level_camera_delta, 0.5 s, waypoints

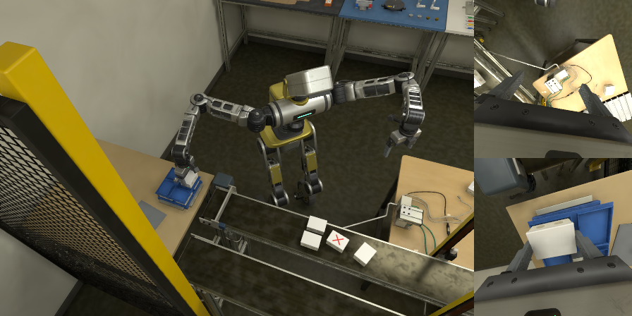R -355 1388 930, 0 100 0, -41 0 -91, 79. L 609 1200 900, 0 100 0, 94 0 35, 110. Base. Camera 1456, -6 80 60, 100 8 0

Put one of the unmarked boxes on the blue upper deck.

R500509500500500500491 L500499500 B500500500
